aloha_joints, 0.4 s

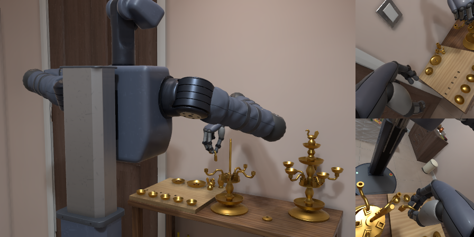R joints 66 32 -60 83 107 -103 -85, 481 -129 234, -2 2 -100, -74 67 3, 3, tips 15 38 124, 23 56 125, 5 55 125, -10 43 56, -22 42 50. L joints 111 71 -98 127 -95 62 -151, 460 220 343, 0 0 -100, -86 50 0, 47, tips 15 -16 124, 24 -78 126, 7 -77 125, -10 -40 66, -22 -39 59. Torso joints 726. Base. Camera -876 -654 529, 89 45 -12, 45 -89 0
[1.929, 1.239, -1.715, 2.217, -1.659, 1.082, -2.629, 0.49, 0.015, -0.016, 0.124, 0.024, -0.078, 0.126, 0.007, -0.077, 0.125, -0.010, -0.040, 0.066, -0.022, -0.039, 0.059, 1.160, 0.562, -1.044, 1.456, 1.875, -1.804, -1.489, 0.03, 0.015, 0.038, 0.124, 0.023, 0.056, 0.125, 0.005, 0.055, 0.125, -0.010, 0.043, 0.056, -0.022, 0.042, 0.050, 0.726, 0.000, 0.000, 0.000]

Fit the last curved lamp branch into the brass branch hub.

[1.929, 1.240, -1.715, 2.217, -1.659, 1.082, -2.629, 0.49, 0.015, -0.016, 0.124, 0.024, -0.078, 0.126, 0.007, -0.077, 0.125, -0.010, -0.040, 0.065, -0.022, -0.039, 0.059, 1.196, 0.609, -1.118, 1.366, 1.893, -1.818, -1.655, 0.00, 0.016, 0.053, 0.119, 0.022, 0.050, 0.123, 0.005, 0.046, 0.121, -0.010, 0.043, 0.056, -0.021, 0.041, 0.051, 0.726, 0.000, 0.000, 0.000]
